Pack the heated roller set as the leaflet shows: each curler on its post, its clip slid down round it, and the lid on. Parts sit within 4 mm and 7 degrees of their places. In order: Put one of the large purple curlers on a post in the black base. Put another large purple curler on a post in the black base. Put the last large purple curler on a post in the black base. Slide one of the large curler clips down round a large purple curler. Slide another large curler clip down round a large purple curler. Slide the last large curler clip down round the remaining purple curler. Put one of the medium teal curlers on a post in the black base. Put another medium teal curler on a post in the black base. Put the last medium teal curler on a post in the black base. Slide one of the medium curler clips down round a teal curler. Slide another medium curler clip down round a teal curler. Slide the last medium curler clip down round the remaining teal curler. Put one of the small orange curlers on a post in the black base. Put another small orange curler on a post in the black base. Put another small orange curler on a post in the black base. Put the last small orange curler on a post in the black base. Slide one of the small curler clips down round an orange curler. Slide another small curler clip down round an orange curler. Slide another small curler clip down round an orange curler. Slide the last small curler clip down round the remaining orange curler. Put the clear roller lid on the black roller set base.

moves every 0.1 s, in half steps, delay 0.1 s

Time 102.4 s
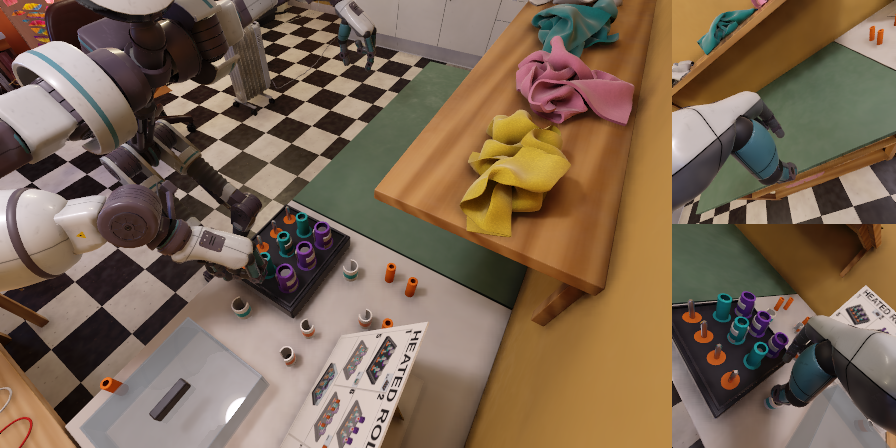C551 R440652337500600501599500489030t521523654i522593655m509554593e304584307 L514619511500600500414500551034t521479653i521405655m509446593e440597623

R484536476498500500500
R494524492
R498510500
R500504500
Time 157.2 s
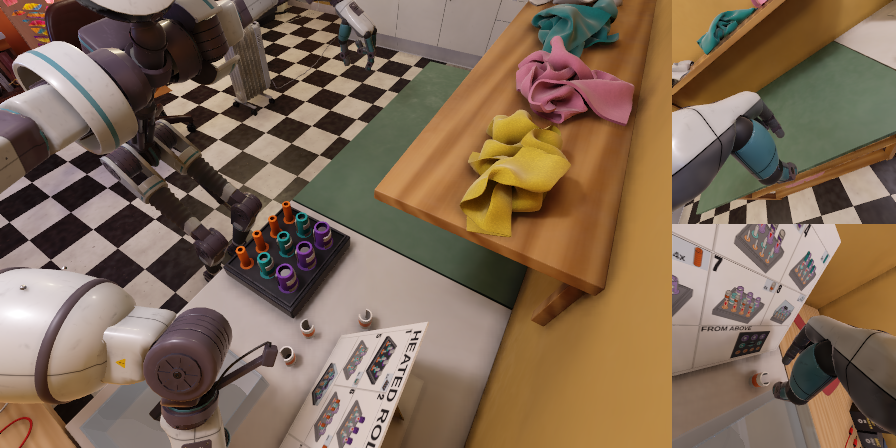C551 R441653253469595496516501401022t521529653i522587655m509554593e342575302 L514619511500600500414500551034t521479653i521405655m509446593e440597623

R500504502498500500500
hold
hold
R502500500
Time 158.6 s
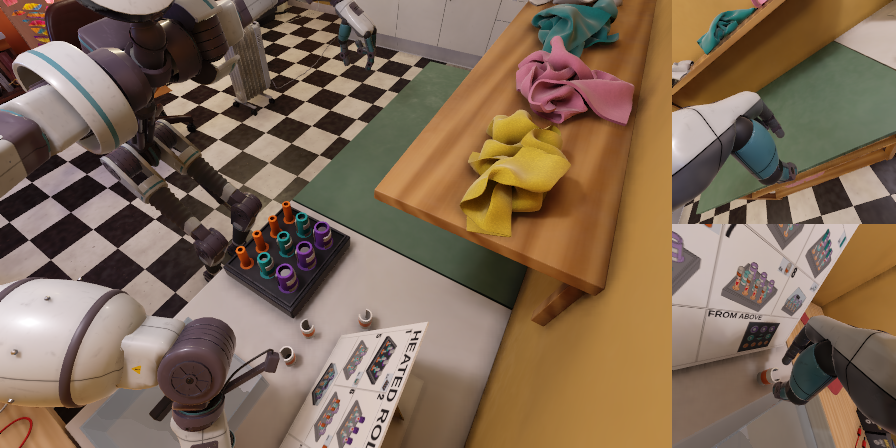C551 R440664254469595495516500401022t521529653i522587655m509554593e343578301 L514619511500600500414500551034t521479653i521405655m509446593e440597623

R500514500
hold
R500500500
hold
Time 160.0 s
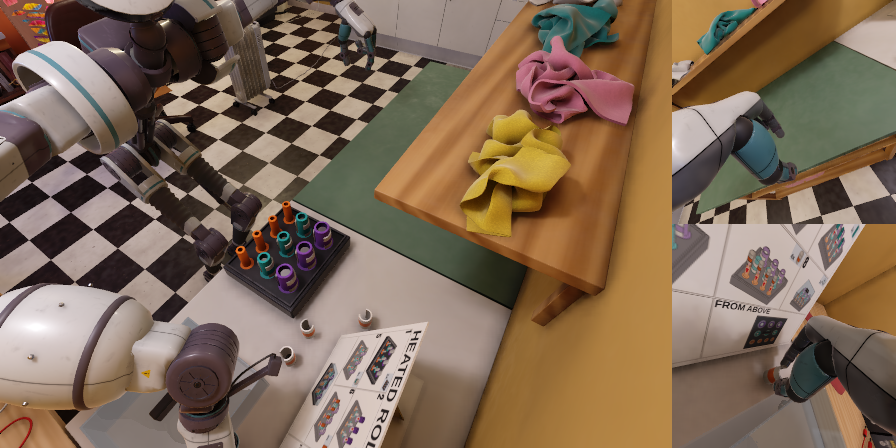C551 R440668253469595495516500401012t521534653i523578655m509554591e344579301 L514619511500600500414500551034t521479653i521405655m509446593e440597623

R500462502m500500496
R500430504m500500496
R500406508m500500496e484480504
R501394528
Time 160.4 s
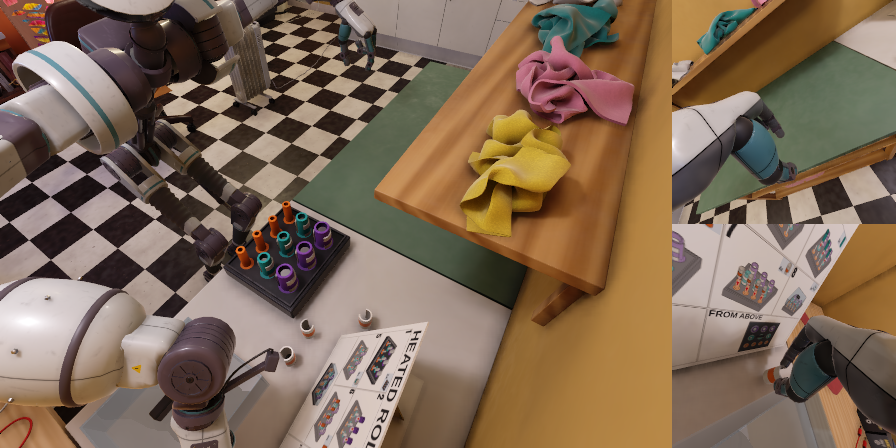C551 R440660254470595495516500401011t522535653i524578655m509554586e342576301 L514619511500600500414500551034t521479653i521405655m509446593e440597623

R501402552t501511497m500500496
R505426582500496500500
R506456606m500500497
R506482624502496502500m500501498
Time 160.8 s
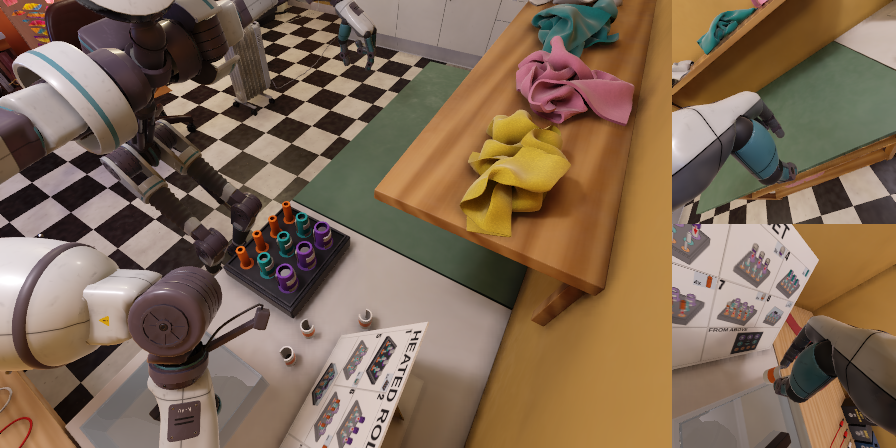C551 R440640264471595494517499402011t522535653i524579655m509554582e337571303 L514619511500600500414500551034t521479653i521405655m509446593e440597623

R508496632502496502500e514488502
R508504634502496502500m500502498e524492500
R508504636502496502500e530488501
R508502636504496502500e542484503
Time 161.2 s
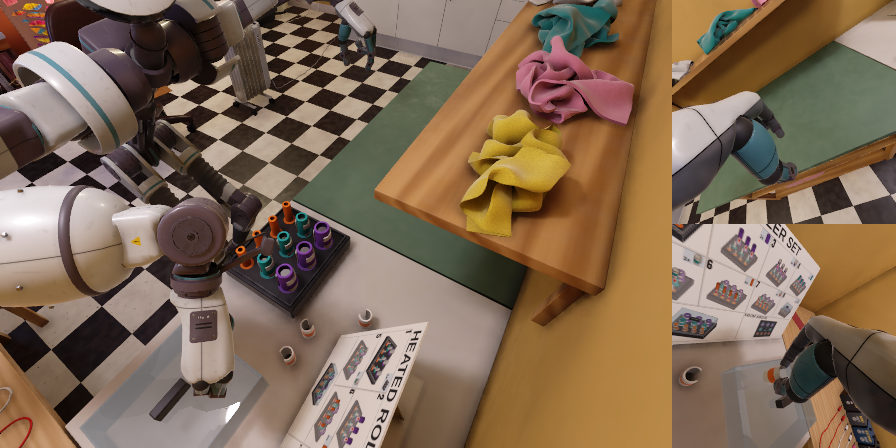C551 R441638291471595492521498402012t522535653i524578655m509555579e339568303 L514619511500600500414500551034t521479653i521405655m509446593e440597623

R508504636504496502500e552472507
R508502636502496502500e564436519
R506502638502496502500e575416529
R508500638502496502500
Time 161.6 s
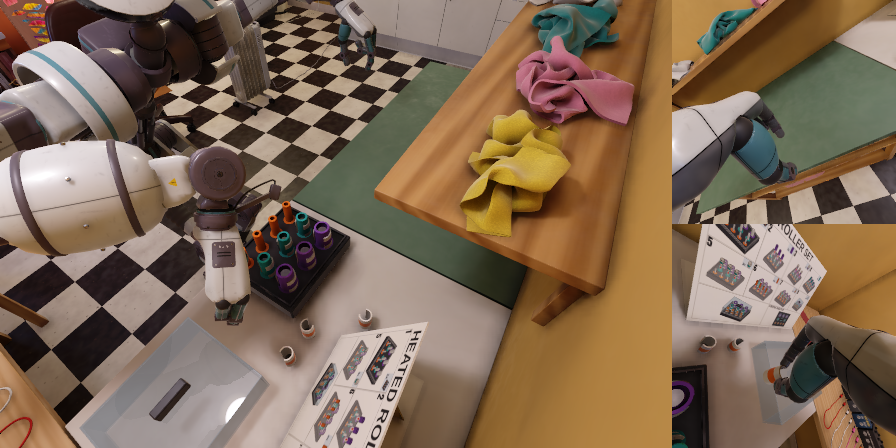C551 R442638319471595492524499403012t522535653i524578655m509556578e349561305 L514619511500600500414500551034t521479653i521405655m509446593e440597623

R508502636502496502500
R506504634504496502500
R506504632504496502500e597470534
R506502618e591478534
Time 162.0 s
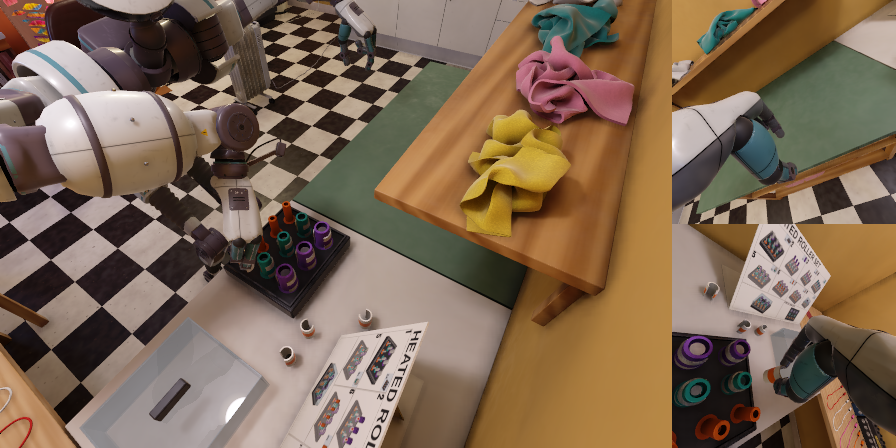C551 R443638347471595490527499404012t522535653i524578655m509556578e367549311 L514619511500600500414500551034t521479653i521405655m509446593e440596623

R504504596502498502500e579484531
R503506566502498502500
R501506538
R500506516
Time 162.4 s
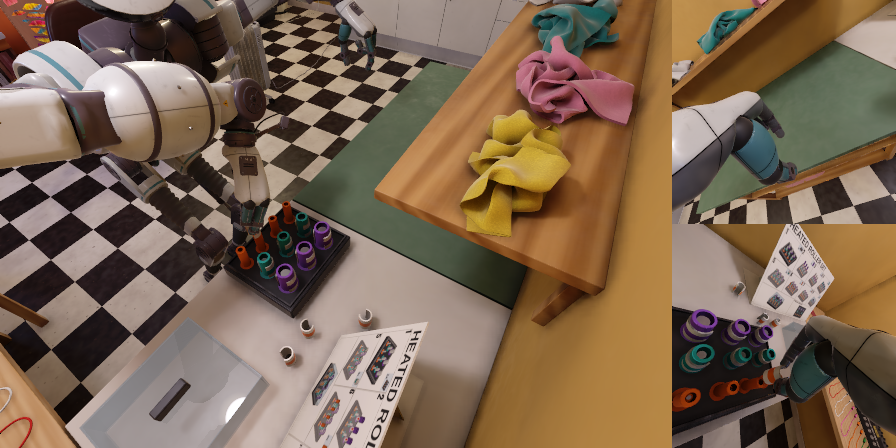C551 R444638368471595490530499405012t522535653i524578655m509556578e383544318 L514619512500600500414500551034t521479653i521405655m509446593e440597623

R500506506
hold
hold
R500502500
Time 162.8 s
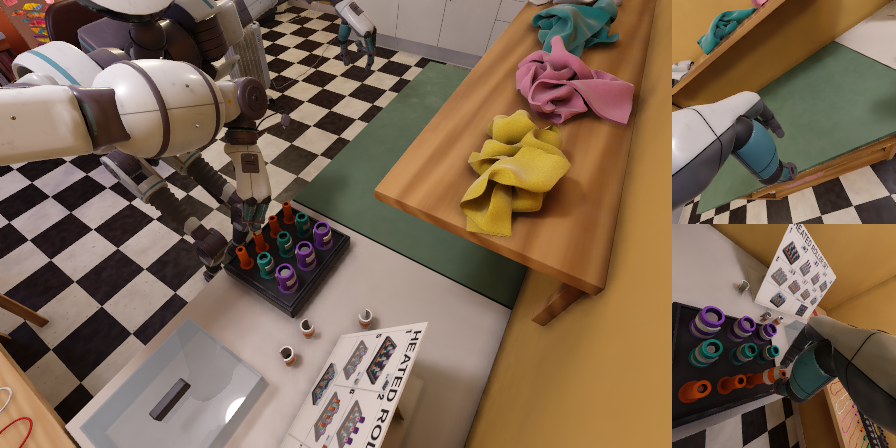C551 R444639370471595490530500404012t522535653i524578655m509556578e385544319 L514619511500600500414500551034t521479653i521405655m509446593e440597623

hold
hold
hold
R500506500498500500500
R500510498496500498500
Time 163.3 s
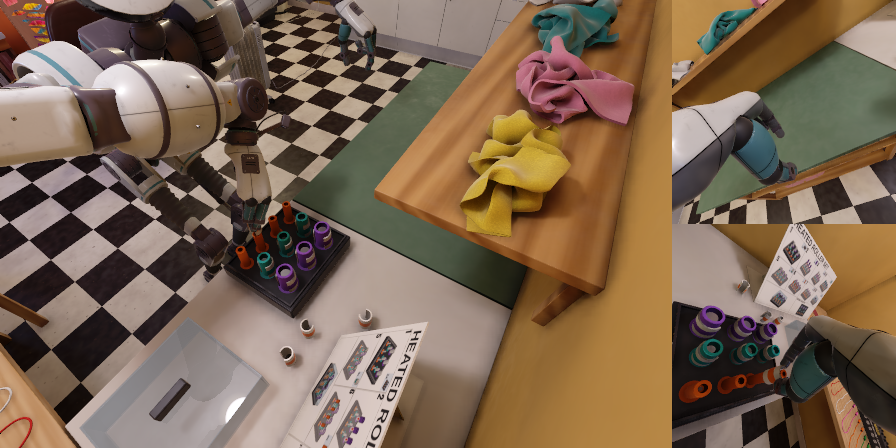C551 R444639370471595491530500404012t522535653i524578655m509556578e385544319 L514619511500600500414500551034t521479653i521405655m509446593e440597623

R500512498
R500512500
R500514500
R500516500
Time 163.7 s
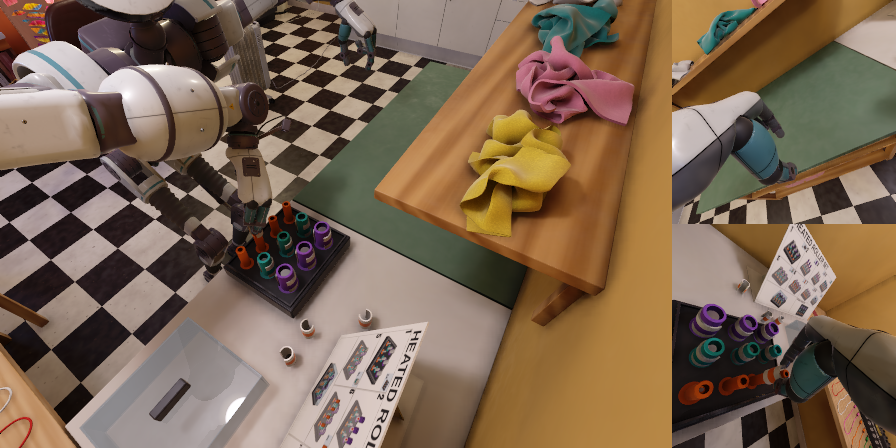C551 R444642370471595489530498404012t522535653i524578655m509556578e387545319 L514619511500600500414500551034t521479653i521405655m509446593e440597623

R500526500
R500536500e516522496
R500542500e518526496
R500542500e518526496
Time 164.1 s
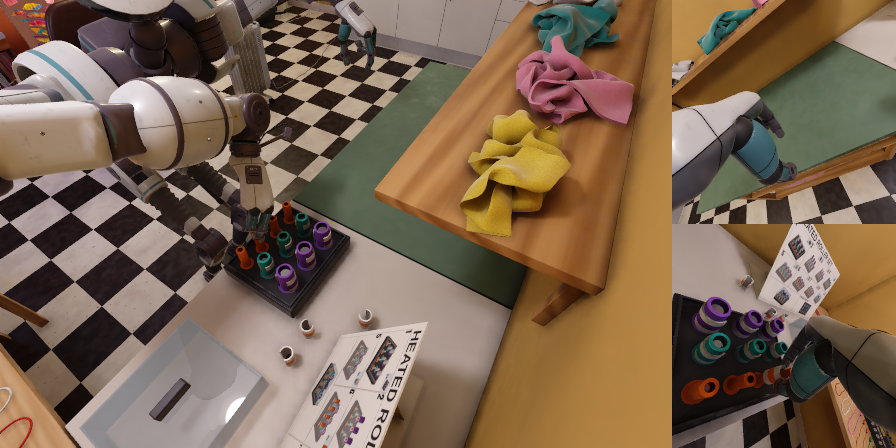C551 R444648369471595489530498404012t522535653i524578655m509556578e389548319 L514619511500600500414500551034t521479653i521405655m509446593e440597623

R500538500e518522500
R500532500e514520498
R500524500
R498518500
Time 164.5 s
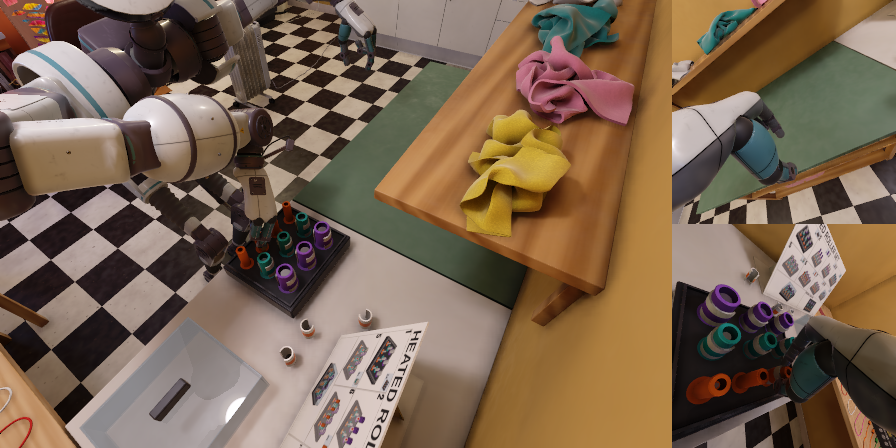C551 R444656369471595489529498404012t522535653i524578655m509556578e393553319 L514619511500600500414500551034t521479653i521405655m509446593e440597623

hold
hold
Rt502508499i501491498
R500500500t500503499i500497499
Rt500499500i500501500
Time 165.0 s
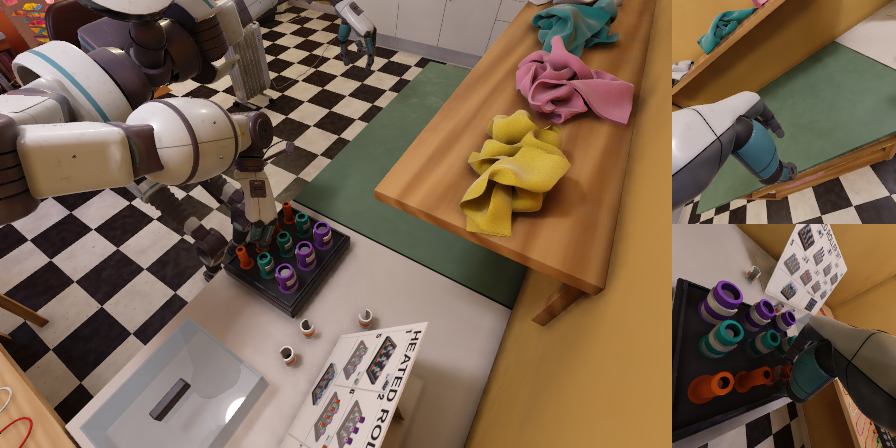C551 R444657369471595489529498404012t521535653i523579655m509556578e394554319 L514619511500600500414500551034t521479653i521405655m509446593e440597623

hold
Rt500499500
R500498500t500499500i500501500
R500484498t500497500i500503500
R502464496500498500500t500493500i499509499m500499504
